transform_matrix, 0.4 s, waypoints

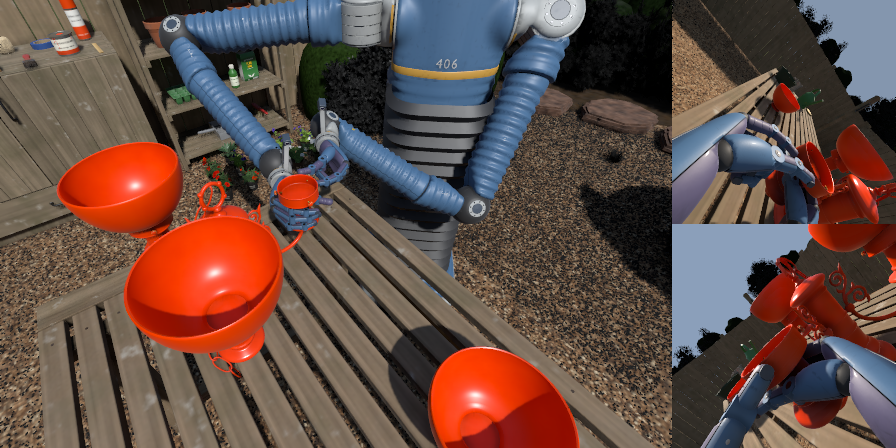R 584 -281 156, 41 91 0, 91 -41 1, 22, tips 21 10 147, 22 51 141, 6 43 138, -11 56 136. L 519 -304 189, 93 -37 3, -37 -89 26, 15, tips 26 -15 144, 24 -61 145, 5 -31 67, -8 -29 61. Camera 1111 -133 651, -70 -14 -70, -17 99 -3
right matrix: -0.013 0.910 0.414 0.584 0.006 -0.414 0.910 -0.281 1.000 0.015 0.000 0.156; gripper: 0.022; thumb: 0.021 0.010 0.147; index: 0.022 0.051 0.141; middle: 0.006 0.043 0.138; ring: -0.011 0.056 0.136
left matrix: 0.069 -0.370 0.927 0.519 0.251 -0.893 -0.375 -0.304 0.966 0.258 0.031 0.189; gripper: 0.015; thumb: 0.026 -0.015 0.144; index: 0.024 -0.061 0.145; middle: 0.005 -0.031 0.067; ring: -0.008 -0.029 0.061

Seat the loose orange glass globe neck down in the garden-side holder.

right matrix: -0.002 0.911 0.413 0.584 -0.002 -0.413 0.911 -0.281 1.000 0.001 0.003 0.155; gripper: 0.008; thumb: 0.024 0.023 0.147; index: 0.020 0.037 0.136; ring: -0.011 0.054 0.136
left matrix: 0.069 -0.370 0.926 0.519 0.250 -0.893 -0.375 -0.304 0.966 0.257 0.031 0.189; gripper: 0.009; thumb: 0.023 -0.021 0.145; index: 0.025 -0.062 0.144; middle: 0.005 -0.030 0.068
